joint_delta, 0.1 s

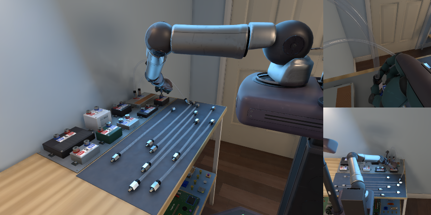R joints -16 88 -56 73 6 27 140, 639 -311 70, 52 -36 -78, -54 -84 4, 5, tips 18 32 108, 18 60 109, 7 45 63, -10 43 56, -22 42 51. Torso joints 754. Base. Camera 85 650 451, 46 -79 -40, -87 -49 -3

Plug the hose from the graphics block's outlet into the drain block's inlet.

R502507500494501501503495t501526480i506474481m500500500r500499500l500500500
